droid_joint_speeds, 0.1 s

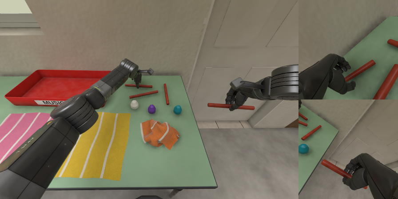R joints -13 147 -2 122 71 -21 86, 476 -335 143, 0 0 -100, 99 -15 0, 13, tips 14 31 125, 22 58 125, 4 60 125, -12 61 121, -28 57 109. L joints 82 2 -65 33 42 -51 28, 763 68 28, 9 -1 -100, -99 10 -9, 39, tips 15 -20 124, 21 -74 125, 4 -74 125, -12 -75 122, -28 -77 110. Torso joints 207. Base. Head 0 38. Camera 143 -1 515, 70 0 -71, 0 -100 0

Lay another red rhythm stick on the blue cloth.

[0.00, 0.00, 0.00, 0.00, 0.00, 0.00, 0.00, 1.00, 0.000, 0.000, 0.000, 0.000, 0.000, 0.000, 0.000, 0.000, 0.000, 0.000, 0.000, 0.000, 0.000, 0.000, 0.000, 0.02, -0.09, 0.04, -0.23, 0.07, 0.04, -0.14, 0.61, 0.000, 0.000, 0.000, 0.000, 0.000, 0.000, 0.000, 0.000, 0.000, 0.000, 0.000, 0.000, 0.000, 0.000, 0.000, 0.000, 0.000, 0.000, 0.00, 0.00, 0.00]
